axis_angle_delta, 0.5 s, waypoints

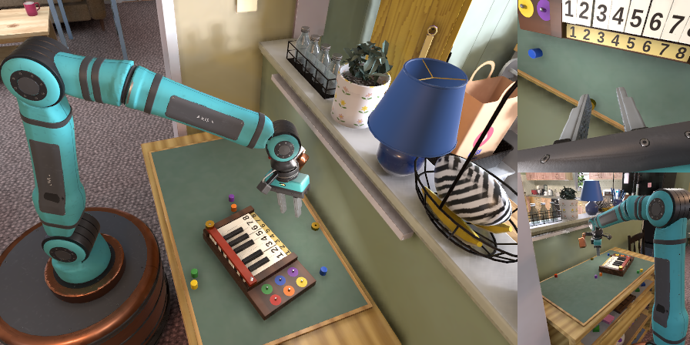R 723 169 99, 23 -9 -97, -94 22 -25, 35. Camera 805 -502 863, -19 70 -68, 95 31 5

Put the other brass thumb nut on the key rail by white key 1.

position: 3.4 1.8 -0.9; rotation: -0.28 0.03 0.96 37.9
